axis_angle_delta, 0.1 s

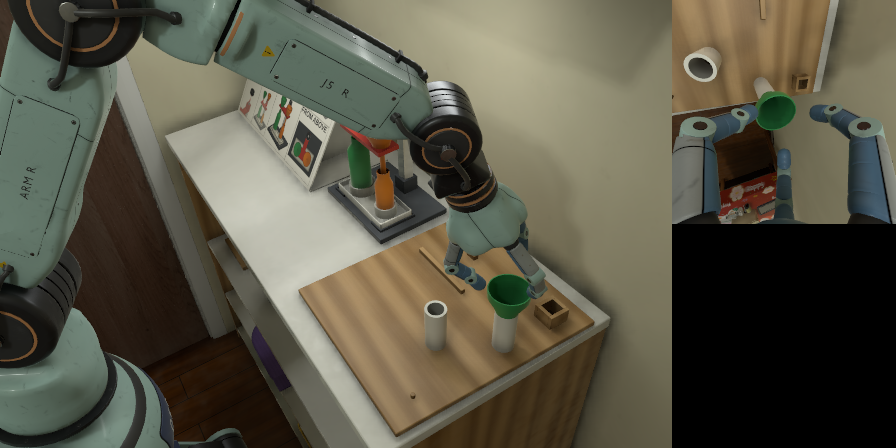R 515 -223 162, 34 -13 -93, 79 -49 36, 67, tips 0 -42 146, 36 21 146, -36 21 146. Base. Camera 115 -603 714, 31 70 -65, 87 -48 -11

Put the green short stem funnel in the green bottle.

position: 0.0 0.0 -0.5; rotation: -0.99 0.11 0.00 0.1; gripper: 6.7; thumb: 0.0 0.0 0.0; index: 0.0 0.0 0.0; middle: 0.0 0.0 0.0
